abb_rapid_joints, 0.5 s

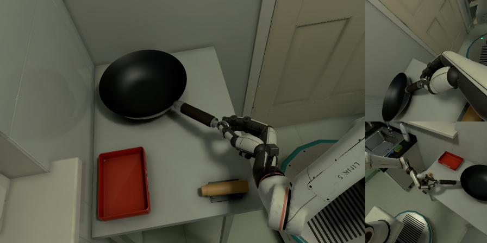R joints -9 31 112 148 -96 89, 554 -193 932, 48 -83 -28, -86 -39 -32, 0, tips 22 59 175, 34 78 178, 9 73 176, -14 58 92, -30 56 83. Torso joints 465. Base. Camera 753 179 1611, -12 -53 -84, -94 33 -8
MoveAbsJ [-9.3,31.2,111.9,147.9,-96.2,89.1], vmax, fine, tool0;
g_MoveTo 0.0;
Set_thumb [21.8,59.2,175.3];
Set_index [34.0,78.2,178.0];
Set_middle [8.7,73.1,175.9];
Set_ring [-13.8,57.5,92.2];
Set_little [-30.2,56.0,83.0];
Set_torso [465.2];
Set_base [0.0,0.0,0.0];

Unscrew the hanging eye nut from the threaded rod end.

MoveAbsJ [-11.5,43.9,116.7,142.0,-127.5,75.1], vmax, fine, tool0;
Set_thumb [25.4,89.1,161.4];
Set_index [29.7,58.9,169.8];
Set_middle [7.0,59.9,168.6];
Set_ring [-13.7,57.8,84.3];
Set_little [-29.8,57.9,76.3];
